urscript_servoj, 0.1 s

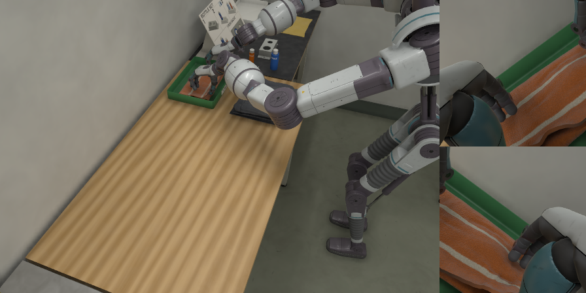R joints 87 43 -93 82 34 -42 64, 875 -236 56, 14 0 -99, 99 4 14, 59, tips 21 18 153, 30 97 155, 6 98 155. L joints 77 18 -75 72 26 -54 55, 886 -43 57, 13 -3 -99, -98 17 -14, 59, tips 21 -18 153, 30 -98 154, 6 -98 154. Torso joints 514. Base. Camera 360 1376 1136, 21 -68 -70, -96 -30 0
servoj([1.5212, 0.7469, -1.6177, 1.4226, 0.6013, -0.7276, 1.1147]) # right
rq_move(129) # right
set_thumb([0.021, 0.018, 0.153]) # right
set_index([0.030, 0.097, 0.155]) # right
set_middle([0.006, 0.098, 0.155]) # right
servoj([1.3525, 0.3164, -1.3144, 1.2603, 0.4564, -0.9422, 0.9549]) # left
rq_move(129) # left
set_thumb([0.021, -0.018, 0.153]) # left
set_index([0.030, -0.098, 0.154]) # left
set_middle([0.006, -0.098, 0.154]) # left
set_torso([0.514])
set_base([0.000, 0.000, 0.0000])

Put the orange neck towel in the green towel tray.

servoj([1.5269, 0.7459, -1.6207, 1.4186, 0.6286, -0.7281, 1.0989]) # right
set_thumb([0.022, 0.018, 0.154]) # right
set_index([0.029, 0.097, 0.154]) # right
servoj([1.3547, 0.3165, -1.3142, 1.2610, 0.4676, -0.9487, 0.9483]) # left
set_thumb([0.021, -0.019, 0.153]) # left
set_base([0.000, 0.000, -0.0001])
